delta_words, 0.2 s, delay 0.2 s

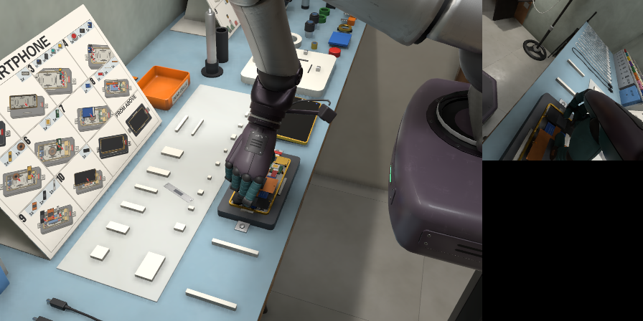R 27 649 633, -10 99 6, -34 2 -94, 15, tips 17 25 106, 17 68 108, 6 44 73, -10 42 63, -21 39 57. Camera 674, 0 66 75, 100 -1 0

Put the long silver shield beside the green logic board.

R right 2 down 1 away 13 tipnear 2 tipright 13 open 1t500500500i500500499m500500500r500499502l500500502
